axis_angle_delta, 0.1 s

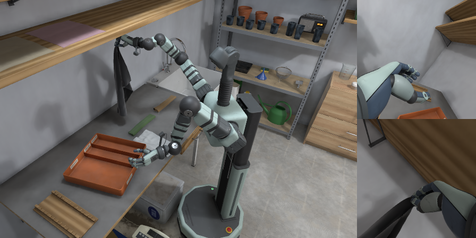R 566 -492 1439, 68 -39 -62, 53 -32 78, 0, tips 15 44 100, 18 48 105, 4 43 104, -10 41 103. L 554 159 1160, 86 -49 -12, -49 -87 0, 44, tips 12 -11 105, 18 -68 105, 4 -68 106, -11 -68 102. Base. Camera 557 1000 2039, -20 -76 -62, -97 23 3

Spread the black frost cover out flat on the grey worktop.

right position: 2.3 2.7 0.1; rotation: -0.03 -0.04 1.00 2.5; thumb: 0.3 2.2 -1.5; index: -0.2 -2.2 -1.1; middle: 0.0 -0.6 -0.4; ring: 0.0 0.0 0.0
left position: 0.0 0.0 0.0; gripper: 4.4; thumb: 0.0 0.0 0.0; index: 0.0 0.0 0.0; middle: 0.0 0.0 0.0; ring: 0.0 0.1 0.0
base: -0.3 -0.3 -2.0
